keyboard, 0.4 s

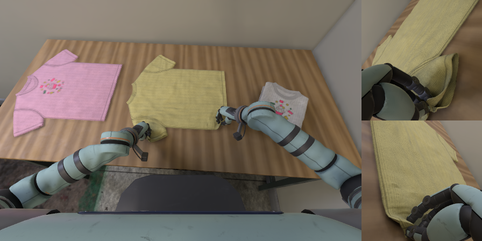R 170 597 314, -1 100 2, -60 -2 80, 1, tips 16 32 103, 24 44 104, 4 46 104. L -137 597 247, 1 100 4, -29 4 -96, 0, tips 12 -42 100, 21 -44 104, 4 -43 103. Base. Head 0 58. Camera 609, 0 88 47, 100 0 0

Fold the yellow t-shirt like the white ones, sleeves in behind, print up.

R> d1 r9 w2 k2 e5 l1 x1 thumb -1 1 0 middle 0 -1 0 L> r23 w4 k2 q1 j1 index 0 1 -1
